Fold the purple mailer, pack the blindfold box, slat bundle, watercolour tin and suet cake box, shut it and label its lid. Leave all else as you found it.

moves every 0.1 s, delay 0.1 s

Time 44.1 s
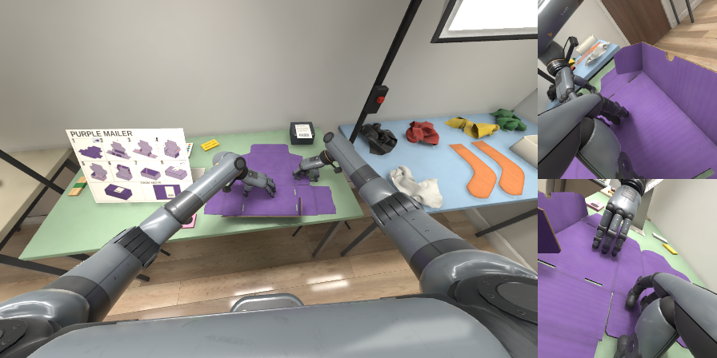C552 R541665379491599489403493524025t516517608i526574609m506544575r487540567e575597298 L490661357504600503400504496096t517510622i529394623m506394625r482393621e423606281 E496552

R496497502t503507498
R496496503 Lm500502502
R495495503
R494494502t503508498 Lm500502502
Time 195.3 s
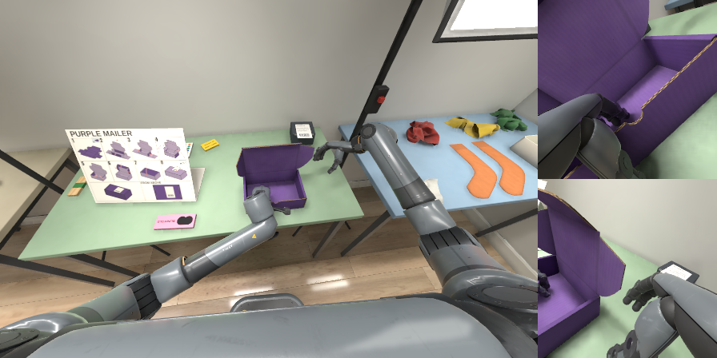C552 R556635377462590478449499586065t517506624i527588625m506588625r484588621e597600279 L496662344500600504501504400095t517509623i529398625m506398624r482397621e427619259 E496552

R480503503t500497500i500502500m500502500r500502500
R482503492500501500500
R490503483t500498500i500502500m500502500r500502500 Lm500495501
R500503478501499501500
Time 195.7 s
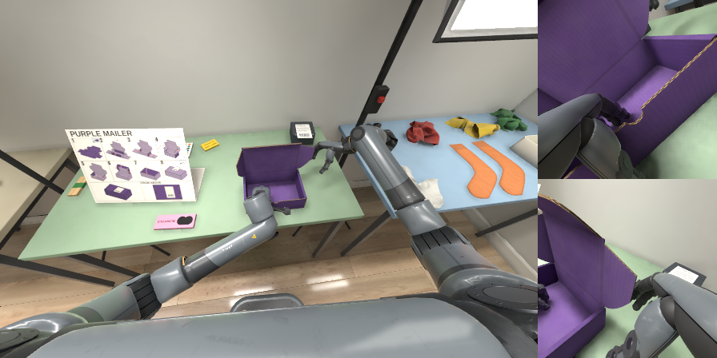C552 R548636376459589478452500588070t517503624i527590625m506590624r484590621e594602280 L496662344500600504501504400095t517509623i529398625m506398624r482397621e427619259 E496552

R504504476502497501500t500497500i500503500m500503500r500503500
R501506474502495502500i500502500
R495506476502493501500t500496500i500503500m500504500r500504500 L499511500
R489504479502492500500
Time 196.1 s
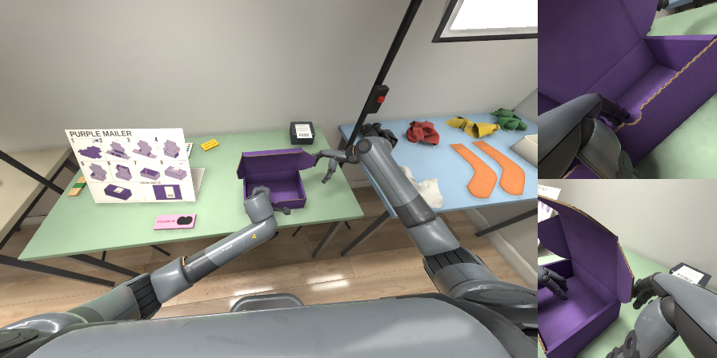C552 R548637365459589479448496585078t517500624i528596624m506593625r483593621e598605269 L496662344500600504501504400096t517509623i529398625m506396624r482397621e427619258 E496552

R486502485502492499500t500495500i500502501m500505500r500505500
R484499492502491498500i500501501 L498512500495500500500
R482497498503492495500t500495500i500503501m500506500r500505500 Lm500498501
R479495503507494491500i500503500m500504500 Lt500501500m500499501
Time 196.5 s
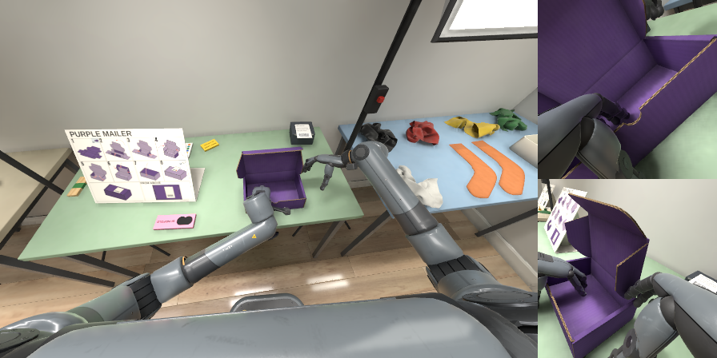C552 R543637359464591479438494579087t516495624i528599625m506598625r483598621e599606266 L496662344500600504501504400096t517509623i529398625m506394624r482397621e427619259 E496552

R477495506510499487500t501496499i501506498m500505500r500505500 Lm500500501
R476495507512504484500
R480496500511506487500i501506498 Lm500501502
R487497489507505493500m500502500 Lt500499500m500503502
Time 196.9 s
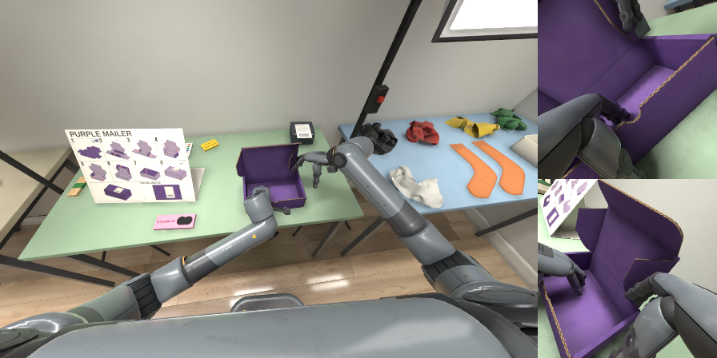C552 R534635360483598493438495579094t517491623i528600625m506602625r482603621e597606267 L496662344500600504501504400096t517510623i529397625m506392624r482397621e427619259 E496552

R494499479504503497500t500499500i501506498m500503500 Lm500505502
R497500473502502499500 L498512499t499499500m500506502
R503500473501501499500i500499500 Lm500507502
R511499479501500498500i500497501e509499476 L498512499m500507502
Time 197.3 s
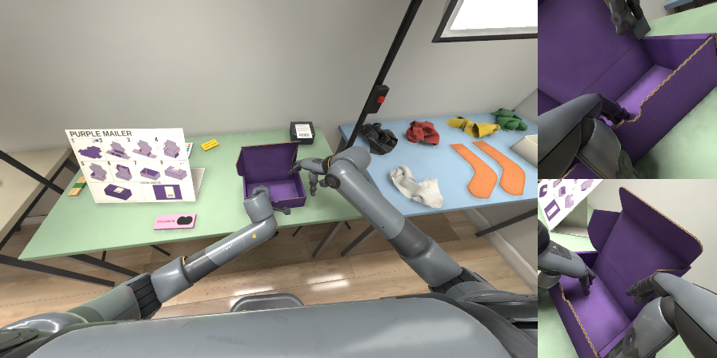C552 R533634349487599500442493581096t517490623i529606623m506604625r482603621e600608256 L496662344500600504501504400096t517510623i529397625m506393624r482397621e427619259 E496552

R524497489500498498500e513494482 L498513499m500508502
R537495499499495498500m500500499 Lt500499500m500509502
R546494506499494498500m500499500 Lm500509502
R548494508499494498500 Lt500498500m500510503
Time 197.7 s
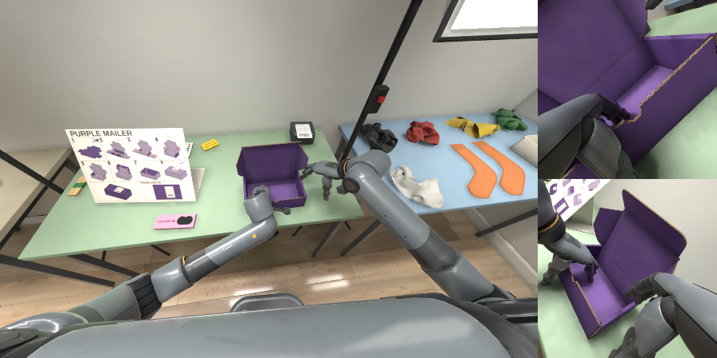C552 R545632346490599500438494579096t517490623i529604624m506604624r482603621e605605251 L496662344500600505501505400096t517510622i529398625m506393624r482397621e427619259 E496552

R540493511500494497500 Lt500496501m500511503
R528491518500493497500 Lt500494501
R517489529500492496500 Lm500512503
R512486539501491495500 Lt501496500m500513502
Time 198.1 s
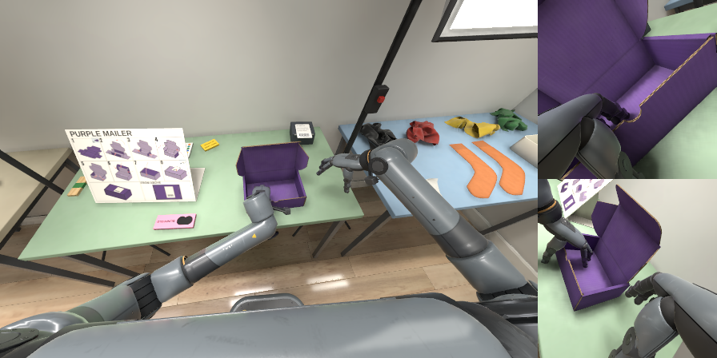C552 R560628352494600499431496572096t517490623i529604624m506604625r482603621e611598253 L496662344500600505501505400096t517508623i529398625m506393624r482397621e427619259 E496552

R509487540501491496500
R507488533501492497500 Lm500514502
R504492521501495498500 Lt501497501
R502497509 Lm500514502
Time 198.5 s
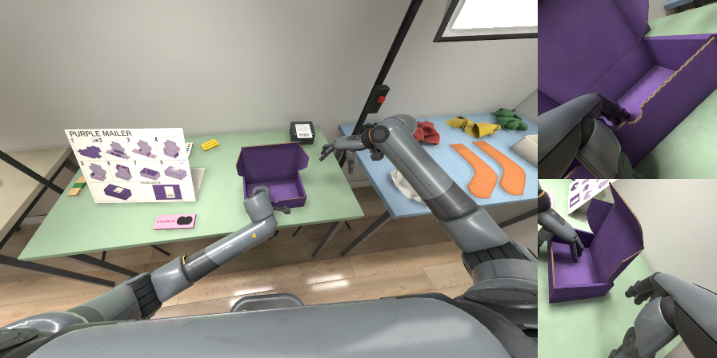C552 R564622366500600501421499562096t517490623i529604624m506604625r482603621e609592270 L496662344500600504500504400094t517507622i529398625m506395624r482397621e427619259 E496552

Lm500514502
L499513496m500515502
hold
hold
R500501502 Lm500516502
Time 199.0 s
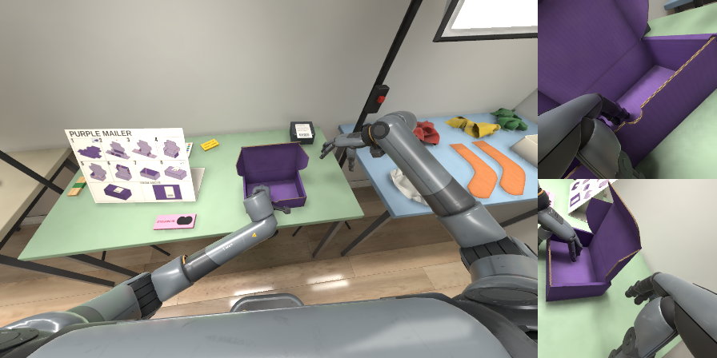C552 R564622367500600501421499562096t517490623i529604624m506604625r482603621e609592270 L496661344500600504500504400094t517506623i529398625m506395624r482397621e427619259 E496552

R500502503 Lt501498500
Lm500517502
hold
R500501501 Lm500517502
Lm500518502
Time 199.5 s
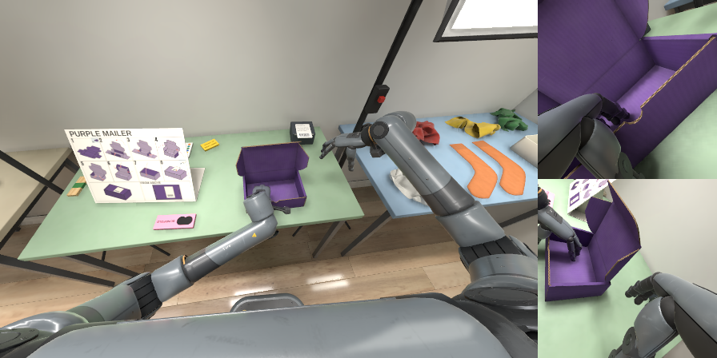C552 R564622367500600501421499562096t517490623i529604624m506604625r482603621e609592271 L496661344500600504500504400094t517506623i529398625m506395624r482397621e427619259 E496552

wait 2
L498513497
hold
L498512496t501497502i500502500m500517502r500503500
L498506495
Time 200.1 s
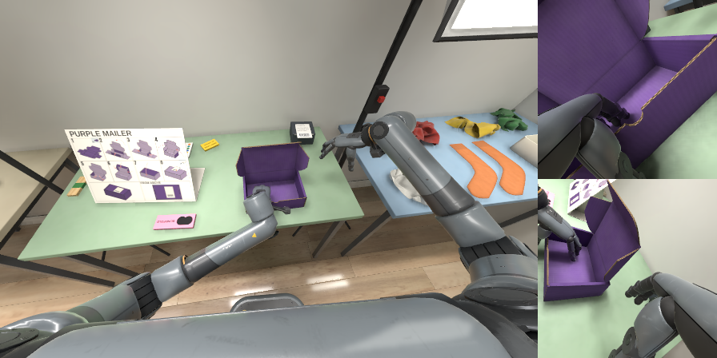C552 R564622367500600501421499562096t517490623i529604624m506604625r482603621e609592271 L496661344500600505500505400091t518505623i529398625m506399624r482397621e427619259 E496552

L498498494t500497502m500512501r500501500
L498490495t499499500m500501500r500503500
L499483498t499489500i500506501m500497499r501506500
L500476499t500476500i499514502m500500499
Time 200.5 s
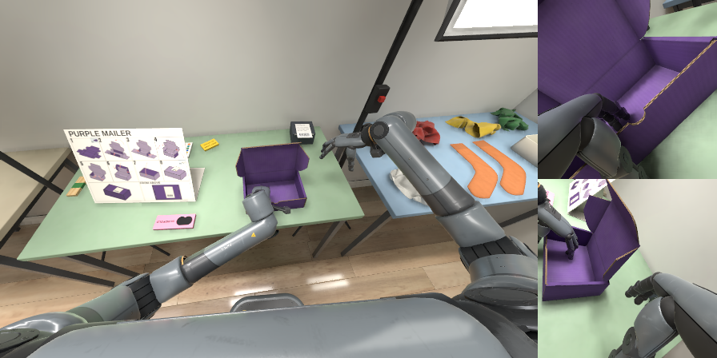C552 R564623367500600501421499562096t517490623i529604624m506604625r482603621e609592270 L496659342500600501500501400082t518503625i528400625m506409626r483399621e427619258 E496552

L501475499t499504499i500501500m500501500r500501500
L500475500t500506499i500500499m500503500r500504500e499496507
L500475499t500508499i500498499m500503500r500504500
L498476495500501500500t500502499m500504500
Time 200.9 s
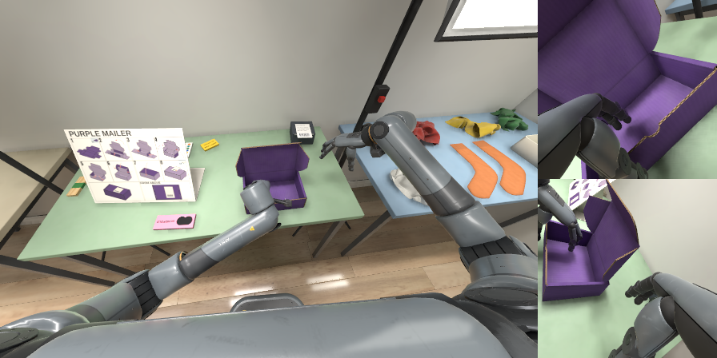C552 R564623367500600501421499562096t517490623i529604624m506604625r482603621e609592270 L496648342500600500501500400075t517498625i528405625m506407625r483406621e427618260 E496552

L495476491500502500500t500499499i500505499m500505499r500504500
L489474485500504500500t500498500i500503500m500504500r500505500
L481474480500506500500t500497500i500503500m500503500
L470478482499509500500t500496500i500504500r500503500
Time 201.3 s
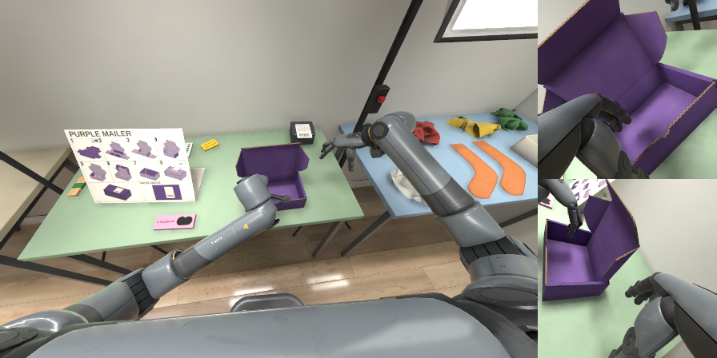C552 R564623367500600501421499562096t517490623i529604624m506604625r482603621e609592270 L492637336500600501496501400069t517496624i528410625m506413624r484411621e422617257 E496552

L459483488499511500500
L450487495499513500500t500501500i500499500m500501500
L445489502499515500500t500493500i500503500m500503500
L446490514499517500500t499500500i500501500m500500499
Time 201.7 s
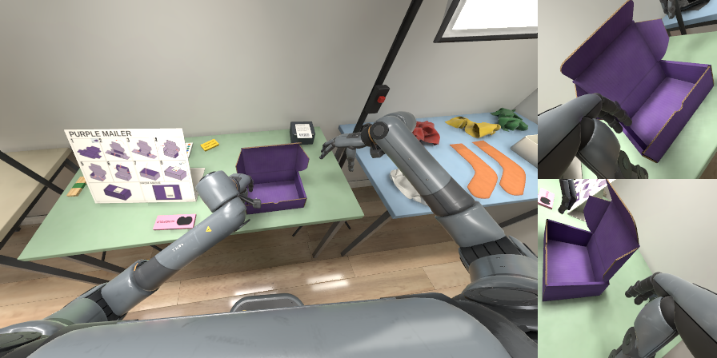C552 R564623367500600501421499562096t517490623i529604624m506604625r482603621e609592270 L477630332500600500481500402064t517493624i527413625m506414625r484413621e409614251 E496552

L450491526500519500500t500496500i500503500m500501500
L455491533500519500500t500502500i500499500m500498500
L458491534500518500500i500499500
L466492529500515500500m500499500
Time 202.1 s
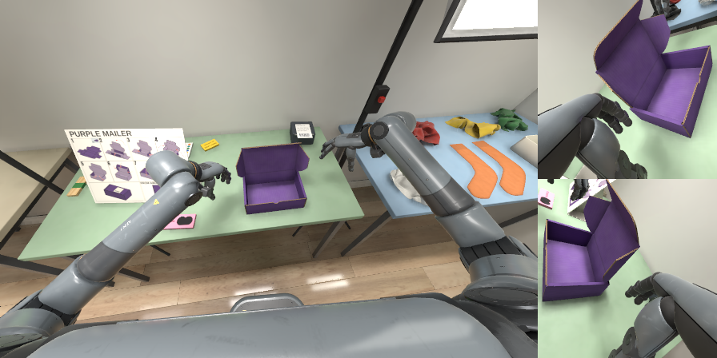C552 R564623367500600501421499562096t517490623i529604624m506604625r482603621e609592270 L455626342500600500455500411060t517491624i527414625m506415624r484413621e395603249 E496552

L476494521500511500500
L487497511500506500500
hold
hold
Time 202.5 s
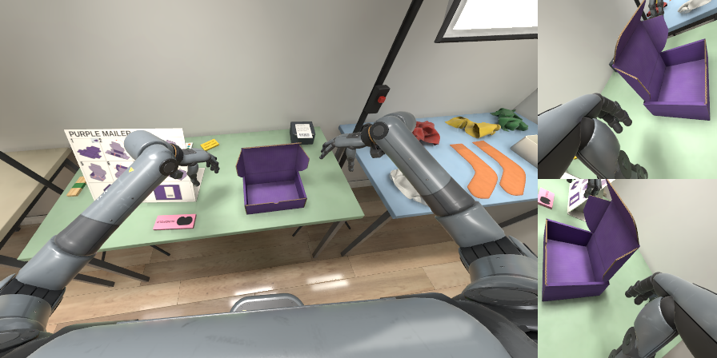C552 R564623367500600501421499562096t517490623i529604624m506604625r482603621e609592270 L444623351500600500439500420062t517492624i527413625m506414624r484413621e391597255 E496552

L500500499
hold
hold
L488508491501493500500t500502500i500499500m500498500r500499500
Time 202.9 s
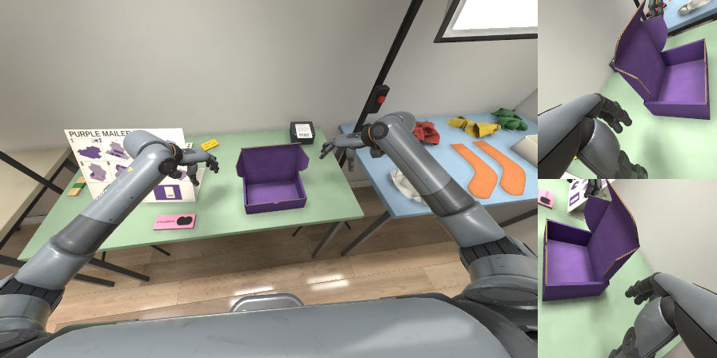C552 R564623367500600501421499562096t517490623i529604624m506604625r482603621e609592270 L444623351500600500440500420062t517492624i527413625m506414624r484413621e390597255 E496552

L476516481501486500500t500504500i500497500m500496500r500497500
L466522473501481500500
L459526469501478499500t500504500i500497500m500497500r500497500
L456529467501476499500t500503500i500497500m500497500r500497500
